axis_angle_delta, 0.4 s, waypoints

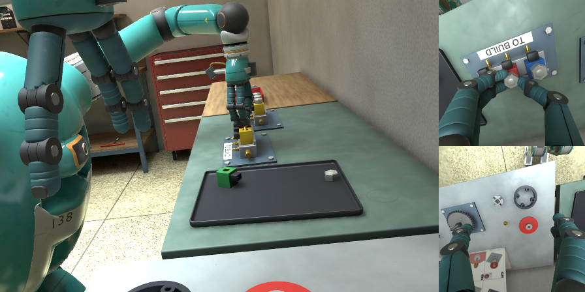R 409 -328 238, 0 0 -100, 0 100 0, 126, tips 0 -75 146, 12 74 147, -12 74 147. L 439 322 86, 0 0 -100, 24 97 0, 14, tips 0 16 145, 12 -14 146, -12 -14 146. Base. Camera 574 -616 317, -20 93 -30, 98 17 -13

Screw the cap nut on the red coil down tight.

right position: 0.0 0.0 0.0
left position: 0.0 0.0 0.1; rotation: 0.01 0.00 -1.00 53.7; gripper: 0.0; thumb: 0.0 -2.1 -1.0; index: 0.0 1.7 -0.7; middle: 0.0 1.7 -0.7
base: 0.0 0.0 0.0
